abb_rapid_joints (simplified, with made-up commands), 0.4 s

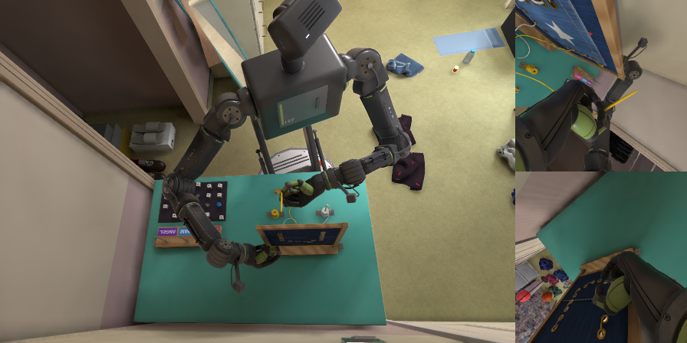R joints 35 56 -30 96 97 -81 107, 471 -220 200, -1 97 -24, 18 -24 -96, 6, tips 17 32 107, 18 62 108, 6 44 74, -10 40 66, -22 39 59. L joints 40 15 -50 118 79 -50 128, 328 -164 360, -34 -86 38, -35 49 80, 0, tips 18 -38 106, 19 -52 108, 6 -45 63, -10 -43 56, -22 -42 51. Torso joints 438. Base. Camera 636 -207 1206, -42 0 -91, 30 94 -14
T_ROB_R: MoveAbsJ [35.3,55.6,-30.0,96.0,96.7,-80.7,106.7], v10, fine, tool0;
T_ROB_R: g_MoveTo 5.9;
T_ROB_R: Set_thumb [17.4,31.9,106.6];
T_ROB_R: Set_index [17.8,62.0,107.9];
T_ROB_R: Set_middle [5.8,43.6,74.4];
T_ROB_R: Set_ring [-10.0,40.2,66.0];
T_ROB_R: Set_little [-21.6,39.3,59.1];
T_ROB_L: MoveAbsJ [40.2,15.4,-50.1,117.8,78.8,-49.7,127.6], v10, fine, tool0;
T_ROB_L: g_MoveTo 0.0;
T_ROB_L: Set_thumb [18.2,-38.1,106.5];
T_ROB_L: Set_index [19.5,-52.4,108.1];
T_ROB_L: Set_middle [6.4,-44.6,62.7];
T_ROB_L: Set_ring [-9.8,-42.9,56.2];
T_ROB_L: Set_little [-21.8,-41.8,50.6];
Set_torso [437.7];
Set_base [0.0,0.0,0.0];

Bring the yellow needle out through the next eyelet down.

T_ROB_R: MoveAbsJ [35.3,55.4,-30.0,95.8,96.9,-80.7,106.7], v10, fine, tool0;
T_ROB_R: g_MoveTo 6.1;
T_ROB_R: Set_thumb [17.6,32.1,107.2];
T_ROB_R: Set_index [17.6,61.7,107.7];
T_ROB_R: Set_middle [5.7,43.7,74.6];
T_ROB_R: Set_ring [-10.0,40.5,65.9];
T_ROB_R: Set_little [-21.3,39.3,58.4];
T_ROB_L: MoveAbsJ [29.8,15.6,-55.1,113.4,73.3,-46.4,131.9], v300, fine, tool0;
T_ROB_L: Set_thumb [19.2,-48.1,100.5];
T_ROB_L: Set_index [21.4,-42.4,102.0];
T_ROB_L: Set_middle [6.4,-44.6,62.6];
T_ROB_L: Set_ring [-10.0,-42.7,56.0];
T_ROB_L: Set_little [-21.4,-41.8,50.5];
